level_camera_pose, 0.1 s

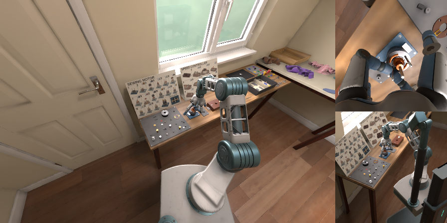R 232 713 615, -2 100 -1, -46 0 89, 0, tips 0 -9 128, 105 0 151, 0 10 127, -106 0 152. Base. Head -1 50. Camera 1497, 0 77 64, 100 0 0
R558678404498600499454500589000t500500500i500500500m500500500r500500500 B500500500 E500500

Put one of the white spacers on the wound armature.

R558678404498600500454499589000i500500501
